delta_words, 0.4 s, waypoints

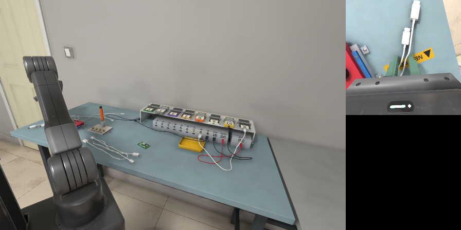R -719 489 930, -14 97 -20, -80 0 60, 22. Base. Camera 505, 2 40 92, 100 -5 0

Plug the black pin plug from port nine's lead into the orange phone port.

R right 10 up 34 cw 3 B500500500
